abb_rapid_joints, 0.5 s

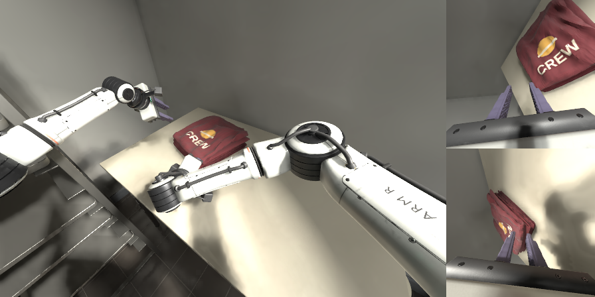R joints 86 -12 -111 85 34 -89 53, 538 104 126, 82 -7 -57, -45 52 -72, 30. L joints 78 36 -70 64 65 -51 135, 769 255 223, 72 -17 -68, -69 -34 -64, 48. Torso joints 405. Base. Head 0 42. Camera 153 0 560, 74 0 -67, 0 -100 0
T_ROB_R: MoveAbsJ [85.8,-12.0,-111.3,85.2,34.2,-88.7,53.2], vmax, fine, tool0;
T_ROB_R: g_MoveTo 29.9;
T_ROB_L: MoveAbsJ [78.5,36.4,-70.0,64.4,64.6,-51.4,134.7], vmax, fine, tool0;
T_ROB_L: g_MoveTo 47.6;
Set_torso [404.5];
Set_base [0.0,0.0,0.0];
Set_head [0.0,42.1];

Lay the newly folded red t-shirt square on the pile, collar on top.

T_ROB_L: MoveAbsJ [82.5,29.9,-64.8,52.3,69.3,-56.5,144.5], vmax, fine, tool0;
T_ROB_L: g_MoveTo 52.6;
Set_base [-0.2,0.0,0.0];
